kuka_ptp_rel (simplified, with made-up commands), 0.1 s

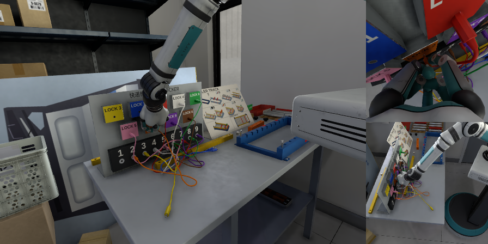R joints -48 51 88 105 -31 81, 631 440 160, 68 0 -73, -64 -50 -59, 25, tips 0 16 122, 12 1 146, -15 -21 75, 13 -15 97, -11 0 145. Torso joints 765. Base. Camera -130 504 386, 94 -23 -27, -26 -96 -7

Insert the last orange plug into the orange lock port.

PTP_REL {A1 -0.08, A2 -0.47, A3 0.79, A4 -0.49, A5 0.03, A6 0.64}
GRIP(31.9)
